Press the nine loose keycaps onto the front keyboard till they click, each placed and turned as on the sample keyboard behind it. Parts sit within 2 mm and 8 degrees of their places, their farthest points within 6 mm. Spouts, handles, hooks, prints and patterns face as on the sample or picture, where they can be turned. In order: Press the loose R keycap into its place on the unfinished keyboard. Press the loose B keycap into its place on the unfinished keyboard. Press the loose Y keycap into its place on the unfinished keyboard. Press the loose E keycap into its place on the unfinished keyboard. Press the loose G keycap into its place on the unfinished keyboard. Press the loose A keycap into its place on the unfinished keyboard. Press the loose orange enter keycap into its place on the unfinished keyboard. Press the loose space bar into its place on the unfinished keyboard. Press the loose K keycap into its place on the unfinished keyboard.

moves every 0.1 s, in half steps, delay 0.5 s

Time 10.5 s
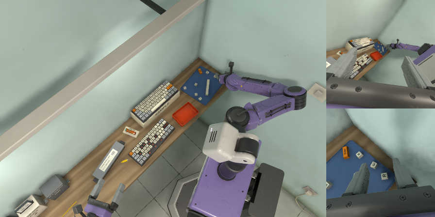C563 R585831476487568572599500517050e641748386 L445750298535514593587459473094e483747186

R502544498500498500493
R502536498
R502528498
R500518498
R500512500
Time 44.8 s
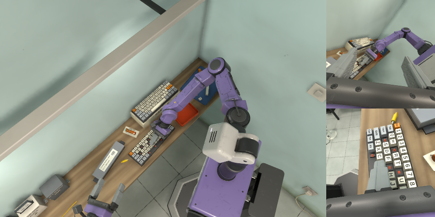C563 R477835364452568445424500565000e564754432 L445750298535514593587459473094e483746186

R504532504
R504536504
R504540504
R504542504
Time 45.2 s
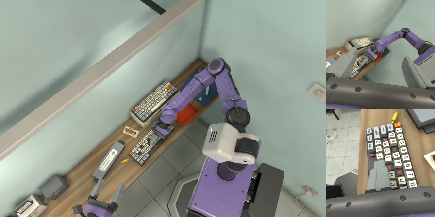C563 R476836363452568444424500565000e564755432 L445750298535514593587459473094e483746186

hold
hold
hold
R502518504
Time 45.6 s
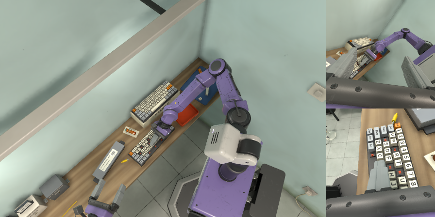C563 R477836363451567444424498565000e564756432 L446750297535514593587459473094e483746186

R502494506
R509470528502502492500
R522448553504504494510
R543440580504506496508
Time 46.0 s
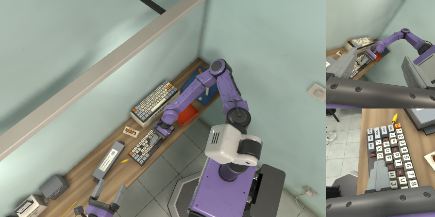C563 R477836363450566444424498565000e565756432 L446750297535514593587459473094e483746186

R560450595504508498504
R568464605502508498500
R571476609502508498507
R573484611502508496500
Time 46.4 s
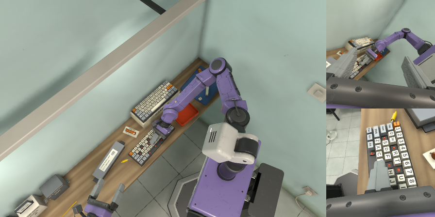C563 R477834366452568445425500566000e566755432 L444750298535514593587459473094e483747186

R580490607502508496507
R586494604502508498500
R590498600502508498507
R592500598500508498500
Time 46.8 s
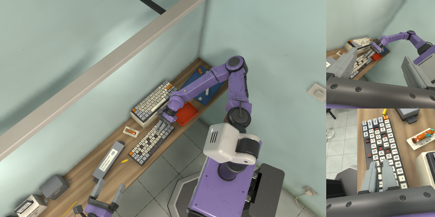C563 R487826382450570448428500569020e584752432 L445750298535514593587459473094e483747186

R594500596500510498500
R598504592500510498500e570500449
R602506588500508500500e562496451
R607512585500508500500
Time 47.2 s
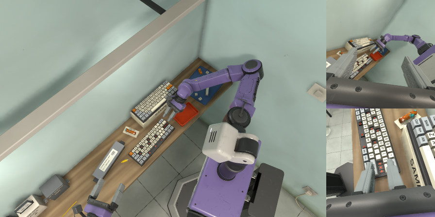C563 R500824400449571452431500572034e603752426 L445750298535514593587459473094e483746186

R609516581500508500500
R609524577500508500500
R607532571500508500500
R601542562498508502500
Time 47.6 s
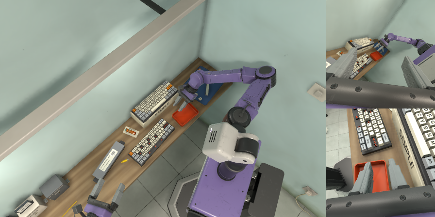C563 R516824415447572455435500576034e618754417 L445750298535514593587459473094e483746186

R592548552
R568548537500506500500e502502498
R541542522e498502502
R518528509
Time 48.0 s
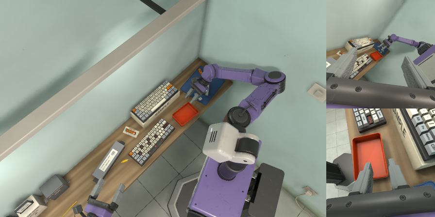C563 R533827429445571457439500579034e626753409 L445750298535514593587459473094e483746186

R506514502500500500500
hold
hold
hold
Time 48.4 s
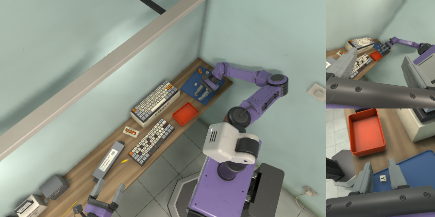C563 R548834437442571459442500581034e629754406 L445750298535514593587459473094e483746186

R500506502500500500496
R500514502500498500491
R500522500
R500522500
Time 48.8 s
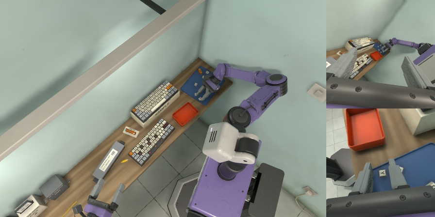C563 R549837438442571459442500582034e629755407 L445750298535514593587459473094e483746186

R500516500
R500510500
hold
hold
hold
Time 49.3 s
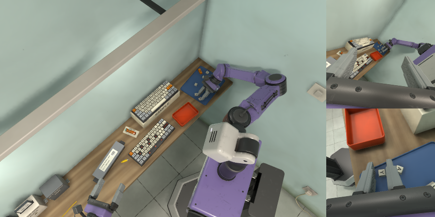C563 R549839438442571459442500581025e628755408 L445750298535514593587459473094e483746186

R500500500500500500496
hold
hold
hold
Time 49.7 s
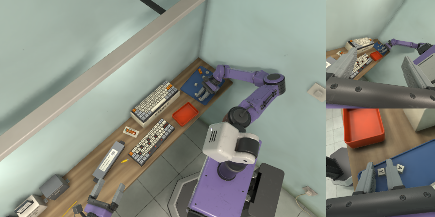C563 R549841438443571459441500581025e627756408 L445750298535514593587459473094e483746186

R500500500500500500490
hold
hold
hold
R500496500
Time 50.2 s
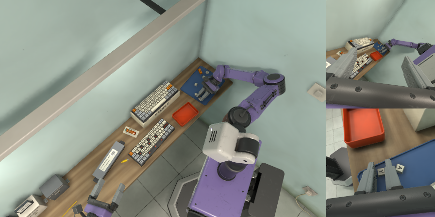C563 R549841438443571458441500581021e627756408 L445750298535514593587459473094e483746186

R498486500
R488468495
R472450489502498498500
R443440474502496498500
R418440460502494498500
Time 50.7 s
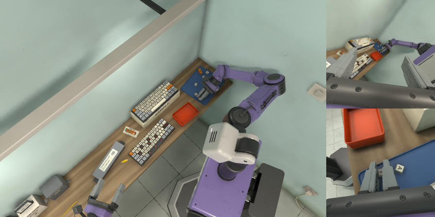C563 R549841438442570458441500581014e627756408 L445750298535514593587459473094e483746186

R396448450500492498500e477490527
R386456443500492498500e464492539
R383468435500492498500e454494546
R383476429502492498500e448498548
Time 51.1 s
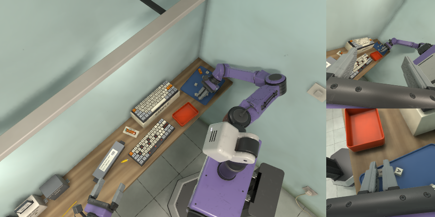C563 R547837438443571459441500581014e628755407 L445750298535514593587459473094e483746186

R385484425502492500500e438498551
R387490421502492500500
R391494417500492500500
R394498413500492500500
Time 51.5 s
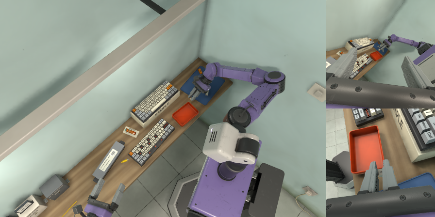C563 R532828430446572457438500579014e625753411 L445750298535514593587459473094e483746186

R396500409500492502500
R398502406500492502500
R402504402500492502500
R406508398498490502500
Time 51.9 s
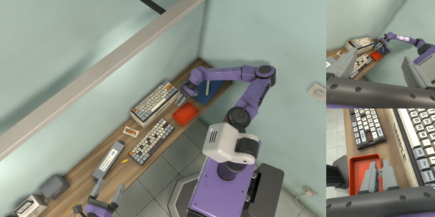C563 R513824418448573455434500575014e615753419 L445750298535514593587459473094e483747186

R412512396498490502500
R416518394498492502500
R422526397498492504500
R430532403498494504500
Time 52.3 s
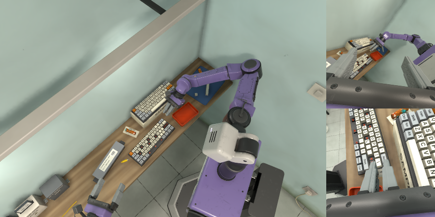C563 R495824403451573452431500572014e600752427 L445750298535514593587459473094e483747186

R449534426
R468532451500498502500
R485522477
R494512492
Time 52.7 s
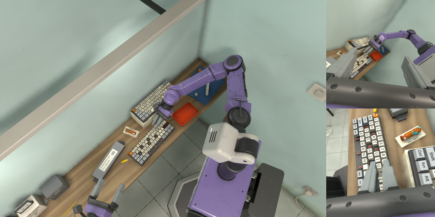C563 R480826385453572449427501568014e579750432 L445750298535514593587459473094e483747186

hold
hold
hold
R502508500
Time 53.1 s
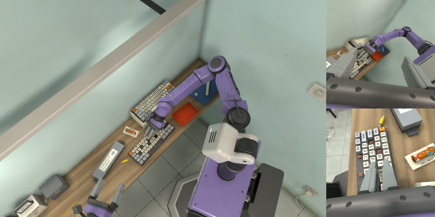C563 R470831371454571447425500566014e563752432 L444750298535514593587459473094e483747186

R502514500500498500500
R502518500
R500514502
R500510500
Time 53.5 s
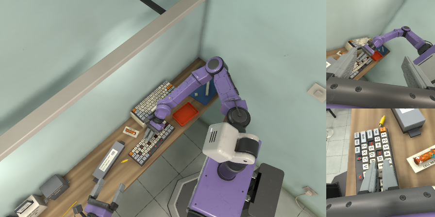C563 R469833370454571447425500566014e561752431 L445750298535514593587459473094e483747186

R500508500
hold
hold
hold
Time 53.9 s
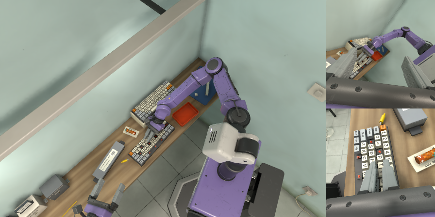C563 R470835370454571446424500565014e560753431 L445750298535514593587459473094e483747186

R502500500500500500506
hold
hold
hold
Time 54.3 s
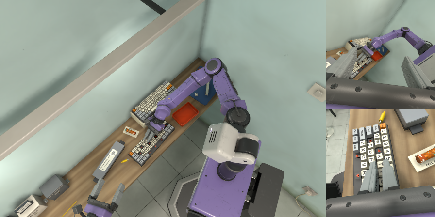C563 R470836370454571446424500565014e560754431 L445750298535514593587459473094e483747186

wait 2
R500494502
R502492502500500500480
R502492502
hold
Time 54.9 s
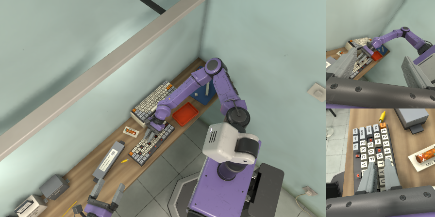C563 R470836370454571446424500565020e560754431 L445750298535514593587459473094e483747186

R502498500
R502500500
R502510500
R502518502
R502524502
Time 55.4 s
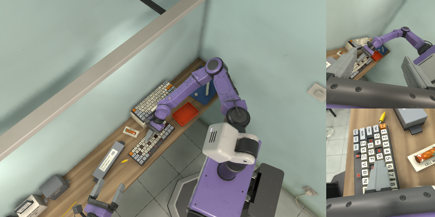C563 R470835371454571446424500565000e561754431 L445750298535514593587459473094e483747186

R502526502
R502532502
R502536504
R504540504
R504542504
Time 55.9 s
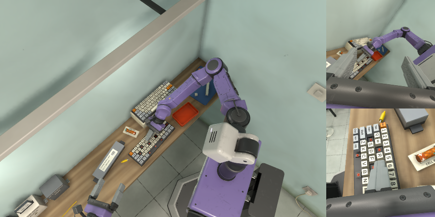C563 R470836371454571446424500565000e561754431 L445750298535514593587459473094e483747186

hold
R504544502
hold
hold
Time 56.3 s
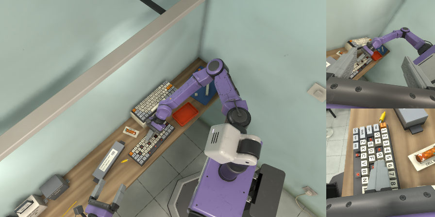C563 R470836371452569446424498565000e561755431 L446750297535514593587459473094e483746186

R500518502
R502492504
R511462518504506490500
R524434537506512492510
R549422560506520492508
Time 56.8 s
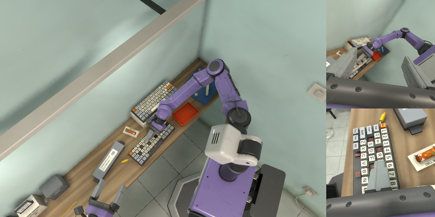C563 R470836371452569446424498565000e562756431 L446750297535514593587459473094e483747186

R569430579508526492514
R578446593508530490500
R580460601509532488507
R582472606509534488500
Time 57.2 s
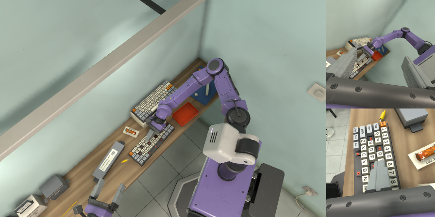C563 R471835372454570446424500565000e562754431 L444750298535514593587459473094e483747186

R584478608509534488506
R588484608507534488500e622534449
R590488608507534486507
R589494610507534484500
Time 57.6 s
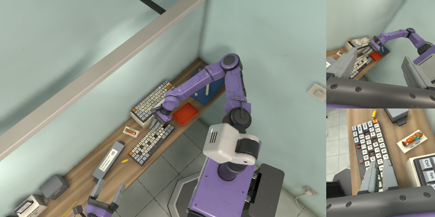C563 R481823383450575456434500575014e580748432 L445750297535514593587459473094e483747186

R587498612507534484500
R587500614505534486500
R589502612505534486500
R591502612505534486500
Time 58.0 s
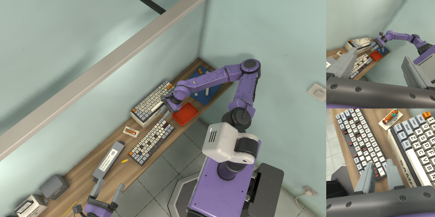C563 R494819401447580470450500586027e603753426 L445750298535514593587459473094e483747186

R591504612503534486500
R589506612503534486500
R589510612501534486500
R589514610501534486500e513492487
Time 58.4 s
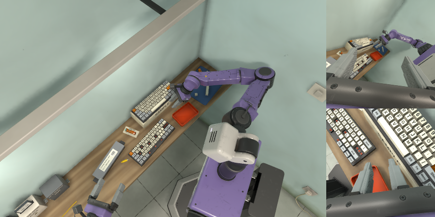C563 R508818420449584482467500595034e618757417 L445750298535514593587459473094e483746186

R589520610501534486500e508490492
R588526608501534486500
R586532608501532486500
R584540604501532486500
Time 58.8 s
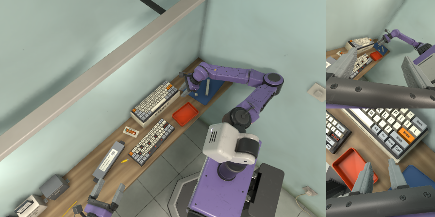C563 R523818438453588493487500599034e625758410 L445750298535514593587459473094e483747186

R582548600499530488500
R574560591498528490500
R565566579498524492500
R544562554500518494500
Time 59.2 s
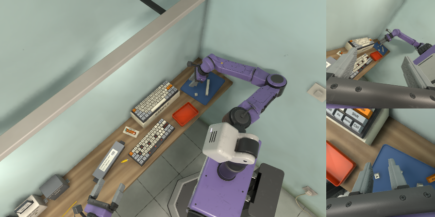C563 R537821456460592502506501600034e627757408 L445750298535514593587459473094e483747186

R527550531
R509530512
R504514504
hold
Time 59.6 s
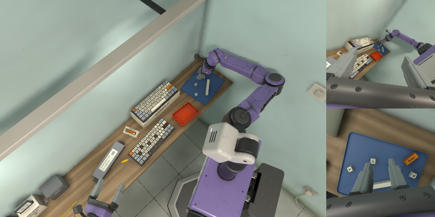C563 R551829473467594507524501597034e625757410 L445750298535514593587459473094e483747186

hold
R500508500500500498496
R500518500500500498491
R500524500
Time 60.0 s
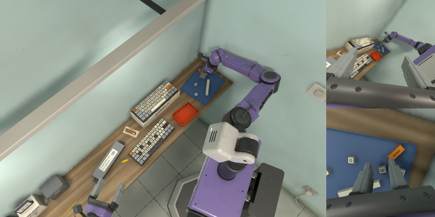C563 R557838481470595509531501595034e622758413 L445750298535514593587459473094e483747186

R500524500
R500516500
hold
R500502500
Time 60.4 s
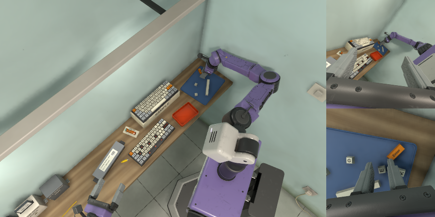C563 R557839481471595510531500595025e622758413 L445750298535514593587459473094e483747186

hold
R500500500500500500496
hold
R500500500500500500490
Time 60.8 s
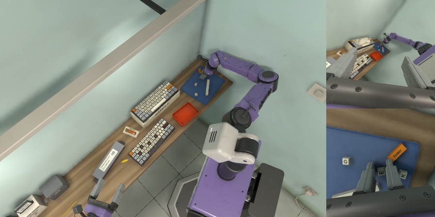C563 R557843481471595510531500595025e621759414 L445750298535514593587459473094e483747186

hold
hold
hold
hold
R500498500
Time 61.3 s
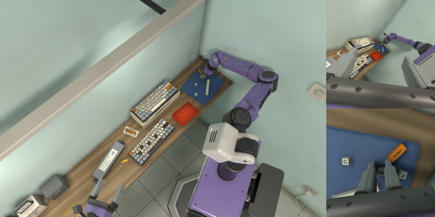C563 R557843481471595510531500595021e621759414 L445750298535514593587459473094e483747186

R500488498
R494468492498504500500
R485450481500510502500
R468436463500518500500
R469448465500518500500
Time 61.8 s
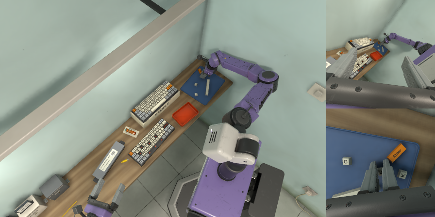C563 R557842481471595510531499595014e621759414 L445750298535514593587459473094e483747186

R479470475
hold
hold
hold
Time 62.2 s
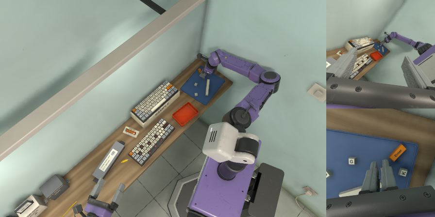C563 R555837479471595510534500594011e622758413 L445750298535514593587459473094e483747186

R508498508500496500500
R513496517500492500500
R523510527500486500500
R529530533500484500523
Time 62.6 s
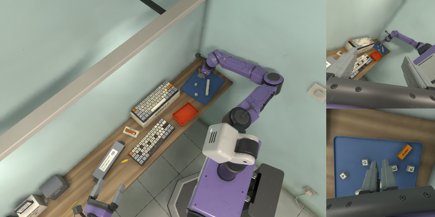C563 R552832475472595513540500591011e625757411 L445750298535514593587459473094e483747186

R525542527500486500500
R515540517
R506526506
hold
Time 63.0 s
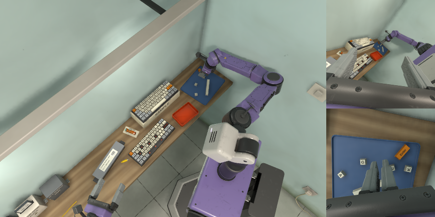C563 R554831477472595512538500592011e624757411 L445750298535514593587459473094e483747186

hold
hold
hold
R500508500500500500496
